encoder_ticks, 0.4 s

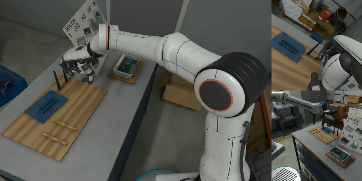R joints 55 17 96 17 39 -52, 505 -492 131, 3 -2 -100, 86 -51 4, 26, tips 23 33 156, 24 101 156, 2 61 104, -16 57 94, -31 56 84. Torso joints 438. Camera 360 102 726, -14 -66 -74, -99 8 11
2669,2238,3135,2244,2494,1451,26,23,33,156,24,101,156,2,61,104,-16,57,94,-31,56,84,438

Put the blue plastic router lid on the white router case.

2545,2287,3065,2089,2483,1698,24,24,34,154,23,99,156,3,62,105,-17,57,94,-30,56,84,438
